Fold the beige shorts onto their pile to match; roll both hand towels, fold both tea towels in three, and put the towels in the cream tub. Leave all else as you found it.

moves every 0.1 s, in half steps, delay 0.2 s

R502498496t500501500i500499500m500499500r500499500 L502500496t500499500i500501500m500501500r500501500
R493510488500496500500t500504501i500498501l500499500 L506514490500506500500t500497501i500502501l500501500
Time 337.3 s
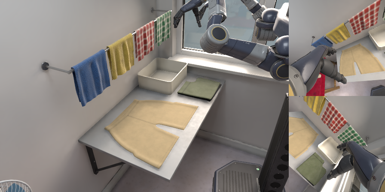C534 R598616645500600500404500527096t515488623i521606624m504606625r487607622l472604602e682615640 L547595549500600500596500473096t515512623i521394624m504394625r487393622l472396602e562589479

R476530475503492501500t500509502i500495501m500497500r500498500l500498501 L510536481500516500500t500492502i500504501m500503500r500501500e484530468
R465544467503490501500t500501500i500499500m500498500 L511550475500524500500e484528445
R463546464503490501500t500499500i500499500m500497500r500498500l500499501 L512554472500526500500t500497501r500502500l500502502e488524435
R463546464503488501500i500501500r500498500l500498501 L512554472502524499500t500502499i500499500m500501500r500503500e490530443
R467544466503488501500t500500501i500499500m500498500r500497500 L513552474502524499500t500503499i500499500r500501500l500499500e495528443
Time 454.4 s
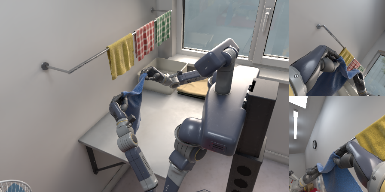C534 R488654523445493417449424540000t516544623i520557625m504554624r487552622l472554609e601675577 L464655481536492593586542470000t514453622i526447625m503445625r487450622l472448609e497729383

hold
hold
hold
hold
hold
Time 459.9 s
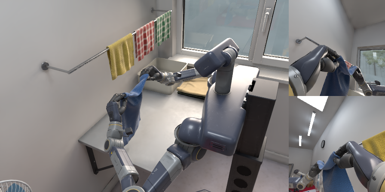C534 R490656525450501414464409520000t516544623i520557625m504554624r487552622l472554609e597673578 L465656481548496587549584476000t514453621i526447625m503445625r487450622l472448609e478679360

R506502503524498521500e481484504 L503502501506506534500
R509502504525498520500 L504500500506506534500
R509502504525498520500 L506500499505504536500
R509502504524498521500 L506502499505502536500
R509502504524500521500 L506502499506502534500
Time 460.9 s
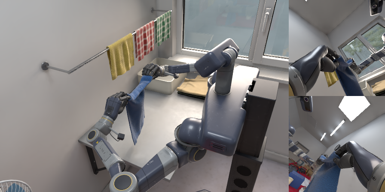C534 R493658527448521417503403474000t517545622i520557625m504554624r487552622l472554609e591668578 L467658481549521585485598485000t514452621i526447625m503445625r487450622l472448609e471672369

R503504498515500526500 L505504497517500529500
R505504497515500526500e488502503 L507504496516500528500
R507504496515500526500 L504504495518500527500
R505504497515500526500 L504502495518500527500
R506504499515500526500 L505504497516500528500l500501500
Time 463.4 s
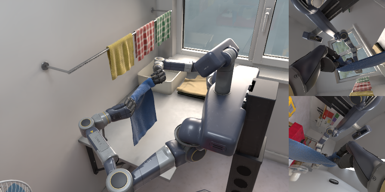C534 R496664526433503426573483434000t516545622i517557625m504553623r487551622l472554609e584673579 L469664480532504595406517531000t515452622i526446625m503445625r487451622l472449609e466677377

hold
hold
hold
hold
hold
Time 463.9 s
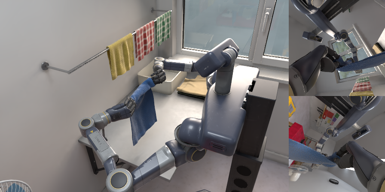C534 R496664526433503426573483434000t516545622i517557625m504553623r487551622l472554609e584673579 L469664480532504595406517531000t515452622i526446625m503445625r487451622l472449609e466677377

hold
hold
hold
hold
hold
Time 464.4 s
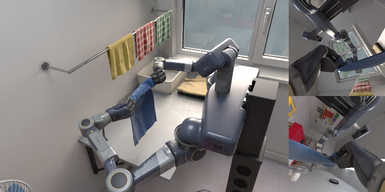C534 R496664526433503426573483434000t516545622i517557625m504553623r487551622l472554609e584673579 L469664480532504595406517531000t515452622i526446625m503445625r487451622l472449609e466677377

hold
hold
hold
hold
hold
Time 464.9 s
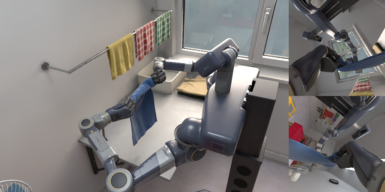C534 R496664526433503426573483434000t516545622i517557625m504553623r487551622l472554609e584673579 L469664480532504595406517531000t515452622i526446625m503445625r487451622l472449609e466677377

hold
hold
R506504499509500516500 L503504498508500514500
R508508498516500528500 L505508497516500528500
R508510498520500530500 L507510496519500533500
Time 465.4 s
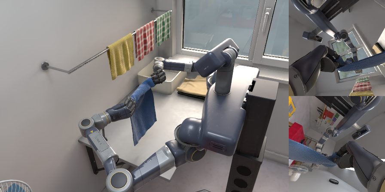C534 R496664526433503426573483434000t516545622i517557625m504553623r487551622l472554609e584673579 L469664480532504595406517531000t515452622i526446625m503445625r487451622l472449609e466677377

R507510496521500532500 L509510495519500533500
R509508495519500533500e509502499 L507510496518500531500
R508510498518500531500e509502499 L507510496518500531500
R508510498518500531500e509502499 L507510496519500533500
R508510498518500531500 L505508497518500531500
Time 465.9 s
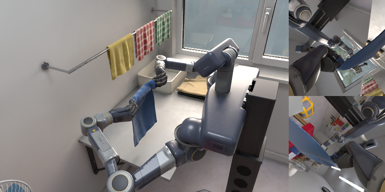C534 R497667525433496426573516433000t516545622i517557625m504553623r487551622l472554609e586674579 L470667479532497595406485531000t515453622i526446625m503445625r487451622l472449609e466679376

R506510499520500530500t503528484 L505508497518500531500
R506510499520500530500 L507510496518500531500
R508508498518500531500 L507510496518500531500e507504489
R507508496518500531500 L505510497520500530500e507504489
R506510499520500530500 L505510497518500531500e507508492
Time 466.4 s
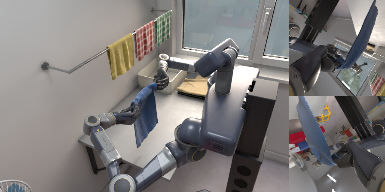C534 R498670525435490425563548439000t517545622i516557625m504553623r487551622l472554609e589676578 L472670479534490594416452525000t515452622i526446625m503446624r487451622l472449609e468681374

R506510499520500530500 L507508496518500531500e508510491
R508510498518500531500 L507508496519500533500e510514490
R506508499518500531500 L505510497519500533500e509516492
R506508499518500531500 L506510499518500531500
R507510496518500531500 L505508497518500531500
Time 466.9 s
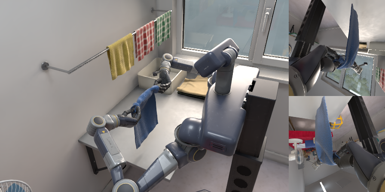C534 R500673524439484422544575450000t517545622i516558625m504553623r487551622l472554609e594680578 L473672478538484591435425514000t515452622i526446625m503446624r487451622l472449609e471683371

R506510499520500530500 L507508496518500531500
R506508499520500530500 L507510496518500531500
R508508498518500531500 L505510497518500531500
R508508498518500531500 L505508497518500531500
R506508499518502531500 L505508497518500531500
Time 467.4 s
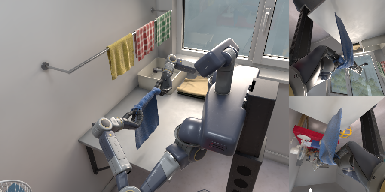C534 R501675524445481419519592465000t517545622i516558625m504553623r487551622l472554609e598685576 L475675478543481588461408499000t515452622i526446625m503446624r487451622l472449609e474689368

R505510497518500531500 L505508497518500531500
R505510497520500530500 L507508496518500531500
R506508499520500530500 L505508497520500530500
R506508499518500531500e517526486 L505510497518500531500
R506508499518500531500 L505508497518500531500
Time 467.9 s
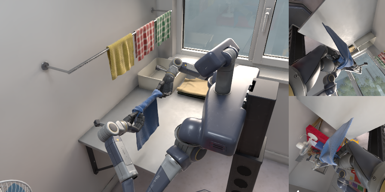C534 R503678523451479415489598482000t517545622i516558625m504553623r487551622l472554609e603693573 L476678477549480585490402482000t515452622i526445626m503446624r487451622l472449609e479696366

R508508498518500531500 L508508498518500531500
R506508499518500531500 L505508497518500531500
R505508497520500530500 L505508497518500531500e525528495
R506508499518502531500 L505508497519500533500
R508508498518500531500 L505508497518500531500
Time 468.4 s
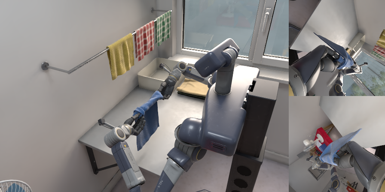C534 R504680523457480412460592499000t517545622i516558625m504553623r487551622l472554609e607701567 L477680477556481581519408465000t516452622i526445626m503446624r487451622l472449609e485705365

R508508498520500530500 L507508496520500530500
R506508499518500531500 L507508496520500530500
R505508497519500533500 L505508497518500531500
R505508497518500531500 L505508497518500531500
R506508499518500531500 L505508497518500531500
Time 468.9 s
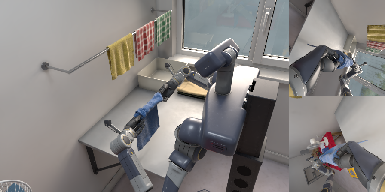C534 R506683522462484409435574514000t518546622i516558625m504553623r487551622l472554609e610712559 L479683476561484577544426450000t516452621i526445626m503446624r487451622l472449609e493714366

R506508499520500530500 L505508497518500531500
R508508498520500530500 L508508498519500533500
R508508498518500531500 L507508496519500533500
R506506499517500529500 L505506497519500528500
R503504498510500517500 L503502498512498516500
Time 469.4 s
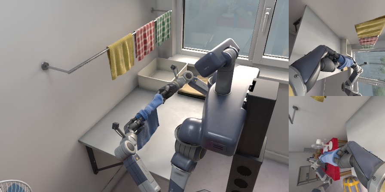C534 R507686522467490406416548525000t518546622i516558625m504553623r487551622l472554609e610723549 L480686476565490575563452439000t516452621i526445626m503446624r487451622l472449609e503725371

R503502498503500505500 L502500499503500505500
hold
R502498499 L501500497500500500500
hold
hold
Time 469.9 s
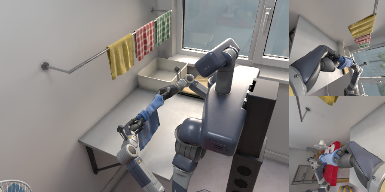C534 R508687522468493406410533528000t518546622i516558625m504553623r487551622l472554609e610728542 L481687476566493574569467436000t516452621i526445626m503446624r487451622l472449609e508729374

hold
hold
hold
hold
hold
